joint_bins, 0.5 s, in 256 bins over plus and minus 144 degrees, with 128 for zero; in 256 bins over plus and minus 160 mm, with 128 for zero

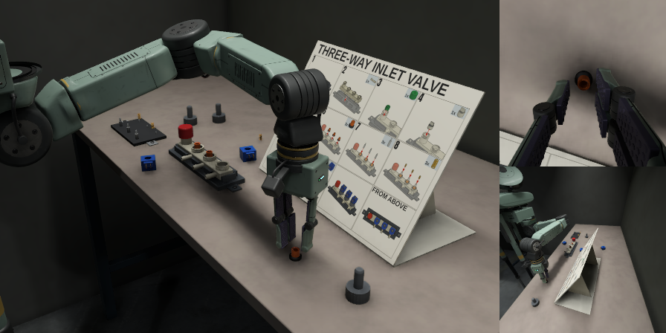R joints 0 106 89 98 74 89 61, 559 -395 893, 0 0 -100, -36 93 0, 27. Torso joints 619. Base. Camera 85 -993 1391, 49 76 -44, 83 -55 -2

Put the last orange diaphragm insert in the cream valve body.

128 127 129 129 129 127 128 57 128 128 128 128
